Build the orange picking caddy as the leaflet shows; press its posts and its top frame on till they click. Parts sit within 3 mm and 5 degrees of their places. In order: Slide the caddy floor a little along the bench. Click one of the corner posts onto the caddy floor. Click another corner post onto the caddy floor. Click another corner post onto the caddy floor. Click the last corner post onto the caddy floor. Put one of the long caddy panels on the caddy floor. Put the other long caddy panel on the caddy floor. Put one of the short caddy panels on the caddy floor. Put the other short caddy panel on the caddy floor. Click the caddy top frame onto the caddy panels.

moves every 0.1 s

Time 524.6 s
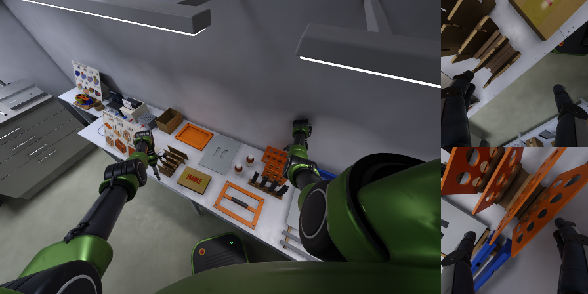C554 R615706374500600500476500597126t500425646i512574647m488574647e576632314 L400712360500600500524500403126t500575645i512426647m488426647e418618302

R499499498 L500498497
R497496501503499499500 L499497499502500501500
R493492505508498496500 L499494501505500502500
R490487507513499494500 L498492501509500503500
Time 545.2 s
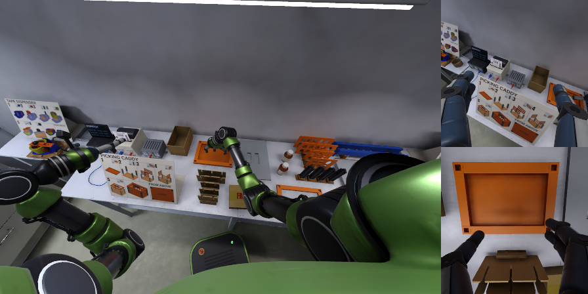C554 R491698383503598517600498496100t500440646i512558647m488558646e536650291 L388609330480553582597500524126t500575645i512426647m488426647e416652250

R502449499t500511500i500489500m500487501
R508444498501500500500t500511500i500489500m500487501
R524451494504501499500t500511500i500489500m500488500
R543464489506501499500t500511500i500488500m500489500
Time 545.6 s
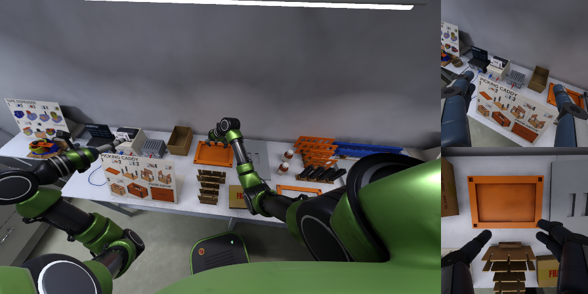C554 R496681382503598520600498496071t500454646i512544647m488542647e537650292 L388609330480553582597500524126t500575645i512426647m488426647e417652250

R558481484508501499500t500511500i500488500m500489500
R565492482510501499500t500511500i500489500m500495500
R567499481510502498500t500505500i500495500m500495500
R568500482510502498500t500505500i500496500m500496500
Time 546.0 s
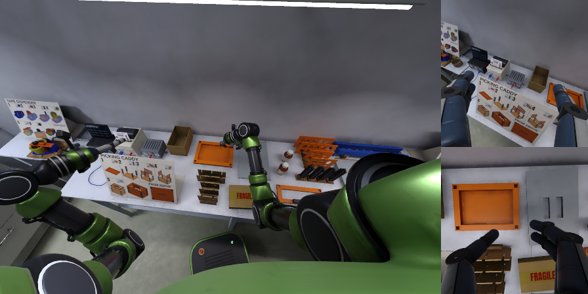C554 R518677377505595531600497494052t500465646i512533647m488534647e544655280 L388609330480553582597500524126t500575645i512426647m488426647e416652250

R568500482510502498500t500509498i500493499m500492499
R567500482510501498500t500502500i500498500m500498500
R567501482510501498500
R567501482510502498500m500502500
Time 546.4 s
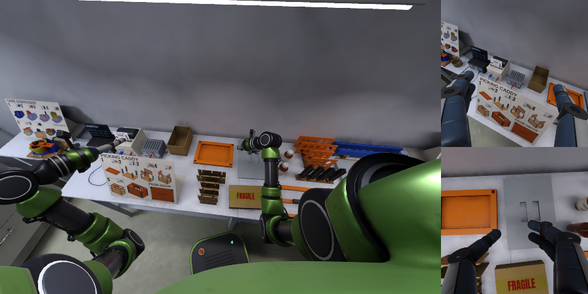C554 R541678371507590543600497492045t500468646i512530647m488531647e549658267 L388609330480553582597500524126t500575645i512426647m488426647e416652250

R568501482511502498500
R568500482511502498500
R567500482511502498500
R567500483510502498500
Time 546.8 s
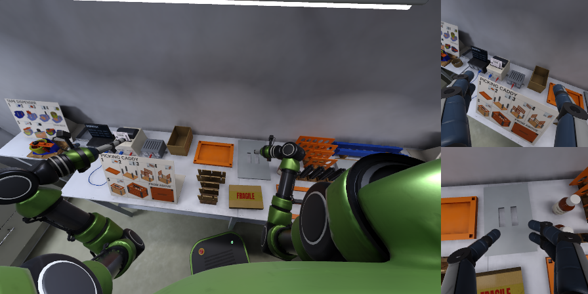C554 R565678365509584554599496490046t500467646i512531647m488531647e549658257 L388609330480553582597500524126t500575645i512426647m488426647e416652251

R567500483510502498500
R567501483510502498500
R567501482510502498500
R567501482510502498500
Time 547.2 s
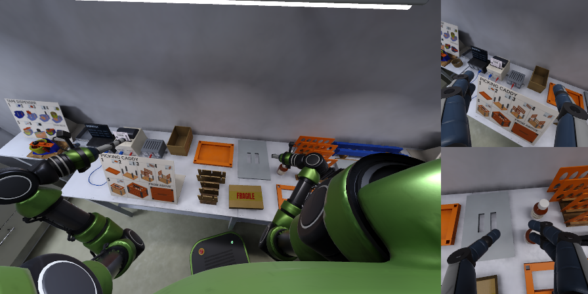C554 R588678360511576564599496487047t500467646i512531647m488531647e549658256 L388609330480553582597500524126t500575645i512426647m488426647e416652251

R568500482510502498500
R568501482510502498500
R567500482510502498500
R565501483510501499500
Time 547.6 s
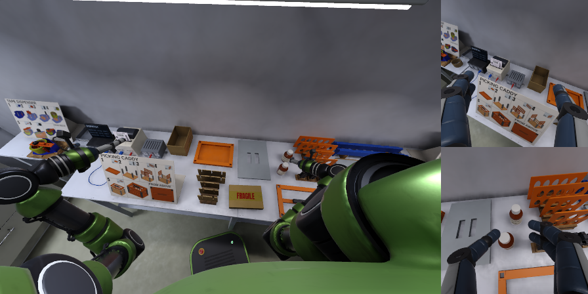C554 R611678354514567573599496485047t500467646i512531647m488531647e553658259 L388609330480553582597500524126t500575645i512426647m488426647e416652251

R560502484509501499500
R553504486508502499500
R541508489506502499500
R528511492504501499500
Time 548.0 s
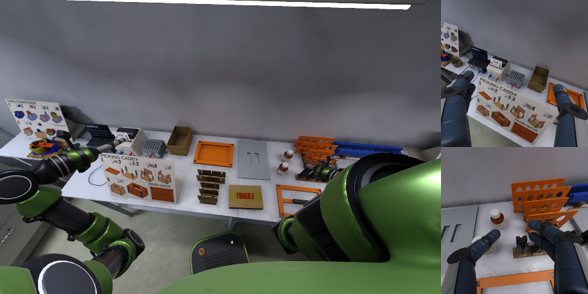C554 R629680350515560579599497484047t500467646i512531647m488531647e562657263 L388609330480553582597500524126t500575645i512426647m488426647e416652251

R515512495
R506510497
R502507498
R500505499
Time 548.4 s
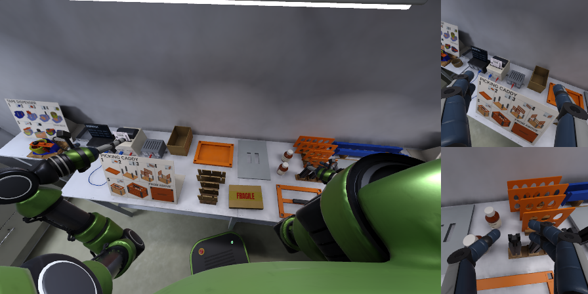C554 R632683349515559579599497484047t500467646i512531647m488531647e564657263 L388609330480553582597500524126t500575645i512426647m488426647e416652251

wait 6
R499499499
hold
hold
hold
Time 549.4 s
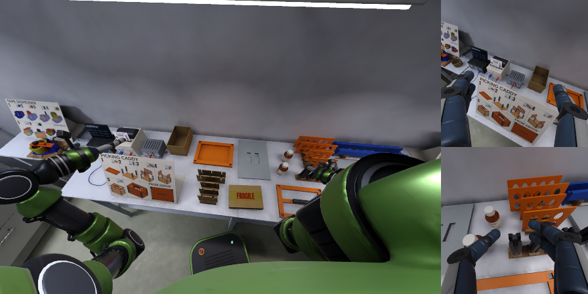C554 R631684349515559579599497484047t500467646i512531647m488531647e564657263 L388609330480553582597500524126t500575645i512426647m488426647e416652251

R500510499t500505500i500495500m500496500
R500520500501500499500t500506500m500495500
R500528500i500495500m500495500
R499529500t500506500i500495500m500495500
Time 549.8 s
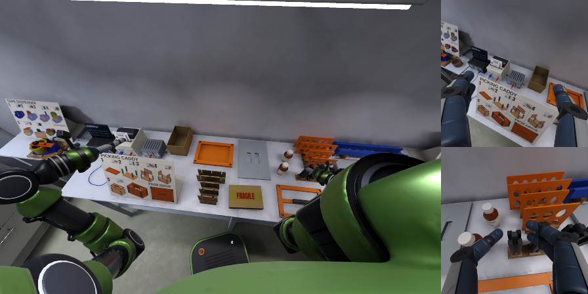C554 R631689349516558580599496484037t500472646i512527647m488527647e563657263 L388609330480553582597500524126t500575645i512426647m488426647e416652251

R499524499t500506500i500495500m500495500
R500518498t500506500i500495500m500495500
R500510498t500506500i500495500m500495500
Rt500506500i500495500m500495500
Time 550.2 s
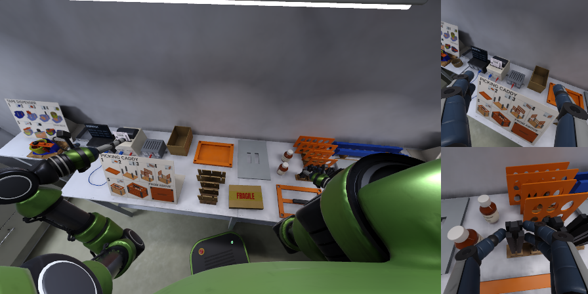C554 R631696349516558580599496484025t500479646i512521647m488522647e563657263 L388609330480553582597500524126t500575645i512426647m488426647e416652251

Rt500503500i500494500m500495500
Ri500499499m500499500
Rt500515494i500489496m500490497
Rt500529485i500479491m500480492
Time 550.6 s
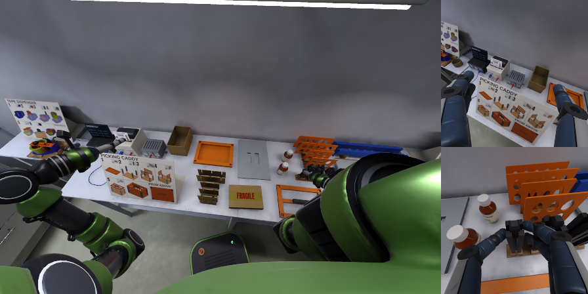C554 R631697349516558580599496484021t500482646i512520647m488520647e563657263 L388609330480553582597500524126t500575645i512426647m488426647e416652251

Rt500537477i500470486m500472486
Rt500534479
R500498499m500471486
R500495499t500533481
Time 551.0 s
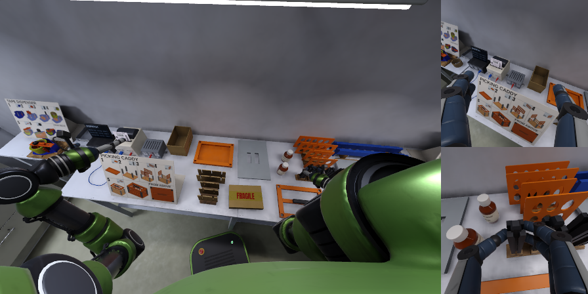C554 R631697349516558580599496484019t500484644i512520647m488519646e563657263 L388609330480553582597500524126t500575645i512426647m488426647e416652251

R500488499
R500479499
R500468499
R500459499
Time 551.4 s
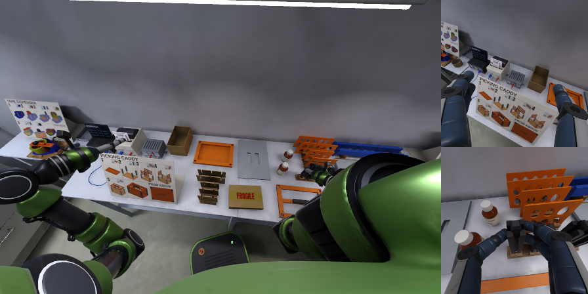C554 R631689349516558580599496483019t500484644i512520647m488519646e563657263 L388609330480553582597500524126t500575645i512426647m488426647e416652251

R500448499
R499440500
R495434501
R488435504
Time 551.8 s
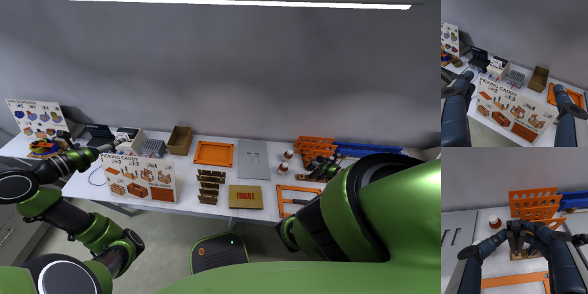C554 R630668350516559579599496483019t500484644i512520647m488519646e565657264 L388609330480553582597500524126t500575645i512426647m488426647e416652251

R475442509
R461453515
R448469520
R441483523
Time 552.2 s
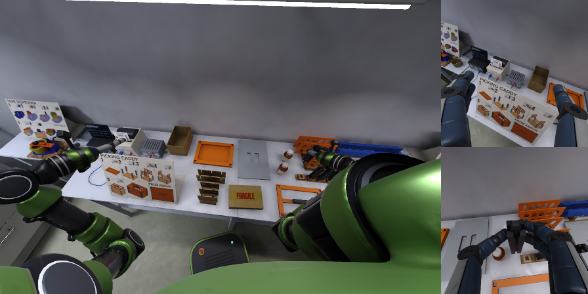C554 R617653355516559579598496483019t500484644i512520647m488519646e562657264 L388609330480553582597500524126t500575645i512426647m488426647e416652251

R438492524
R437497525
R437499525
R437499525501500501500t500532481i500469485
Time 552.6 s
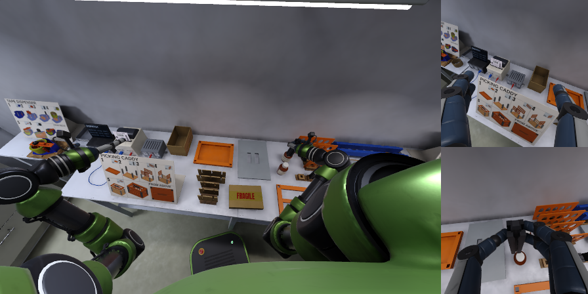C554 R595652365516559579598496483019t500484644i512520647m488519646e554658261 L388609330480553582597500524126t500575645i512426647m488426647e416652251

R437499525
R437499524
R437500525
R437499525
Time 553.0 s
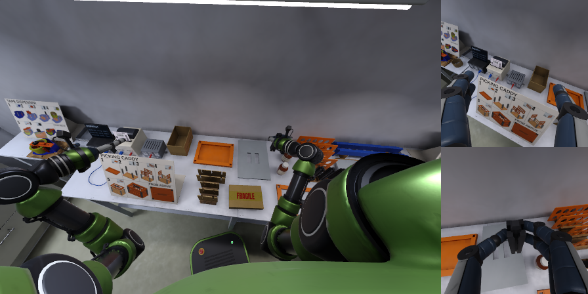C554 R573652374516559579598496483019t500484644i512520647m488519646e549658257 L388609330480553582597500524126t500575645i512426647m488426647e416652251

R437499525
R437499525
R437500525
R437500526
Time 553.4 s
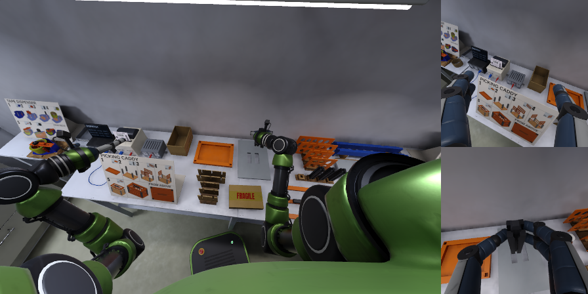C554 R551652383516558579598496483019t500484644i512520647m488519646e549658259 L388609330480553582597500524126t500575645i512426647m488426647e416652251

R437500526
R437499526
R437499526
R438499525500500500500
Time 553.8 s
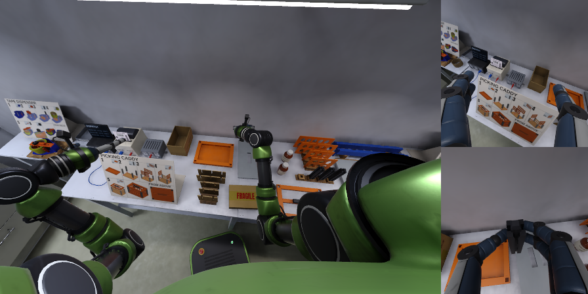C554 R529652393516558579598496483019t500484644i512520647m488519646e548658267 L388609330480553582597500524126t500575645i512426647m488426647e416652250

R437499525t500532482m500471486
R437499525
R437499525
R438499525
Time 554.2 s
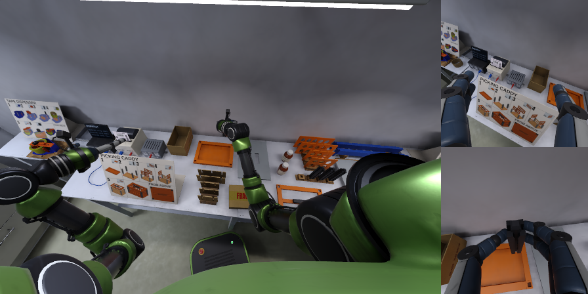C554 R507652402517559579598496482019t500484644i512520647m488519646e541655279 L388609330480553582597500524126t500575645i512426647m488426647e416652250

R438499525
R438499525
R438498525
R438499525
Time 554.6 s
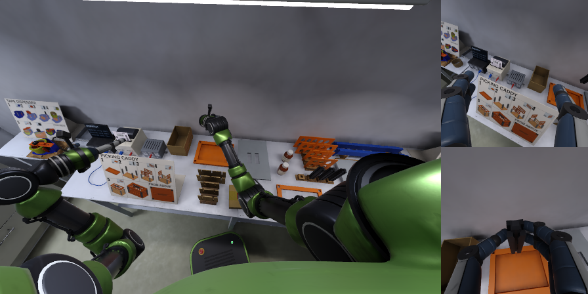C554 R485652411517559579598496482019t500484644i512520647m488519646e531650290 L388609330480553582597500524126t500575645i512426647m488426647e416652250

R439504524
R441512523
R449527520
R459542516
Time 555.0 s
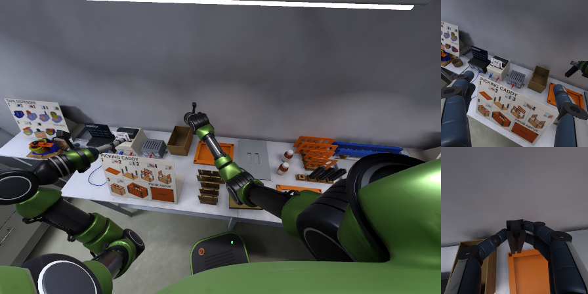C554 R465658420517558579598496482019t500484644i512520647m488519646e520642300 L388609330480553582597500524126t500575645i512426647m488426647e417652250

R475555510
R488561505
R498560501t500531483m500470485
R502554499
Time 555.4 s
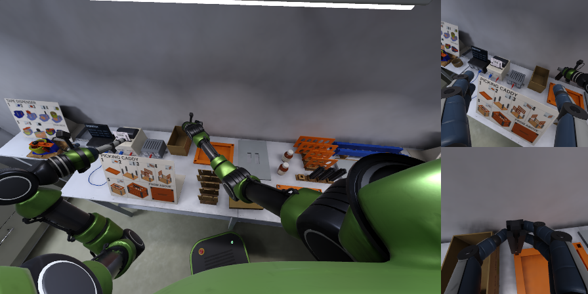C554 R459679422517558579598496482019t500484644i512520647m488519646e516638303 L388609330480553582597500524126t500575645i512426647m488426647e417652250

R503544499
R503534499
R502523499
R502515499
